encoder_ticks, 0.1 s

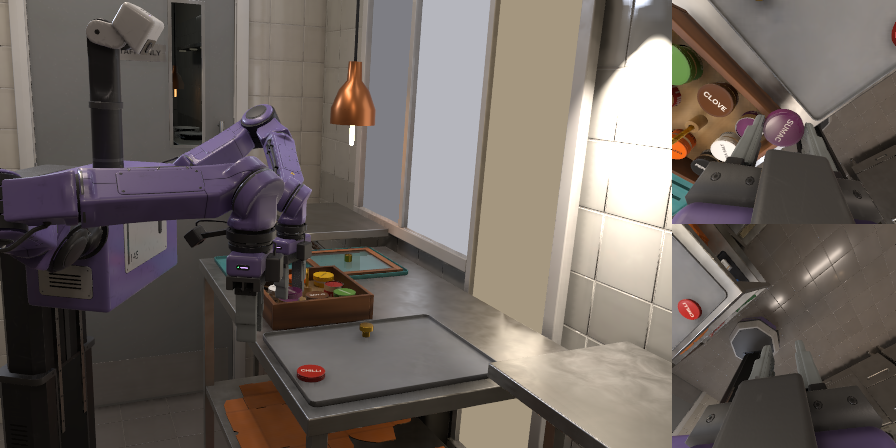R joints 152 66 39 108 -32 -111 64, 453 -354 197, 0 0 -100, 6 -100 0, 32. L joints 132 34 51 120 -43 -76 68, 413 113 98, 1 -1 -100, -36 -93 0, 54. Torso joints 766. Base. Camera 695 -1203 561, -13 97 -22, 99 15 4
3772,2803,2491,3276,1685,783,2776,32,3550,2437,2632,3411,1557,1183,2824,54,766,0,0,2048

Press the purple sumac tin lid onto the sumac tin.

3771,2803,2490,3277,1683,784,2776,32,3615,2558,2578,3477,1557,1134,2805,45,766,0,0,2048
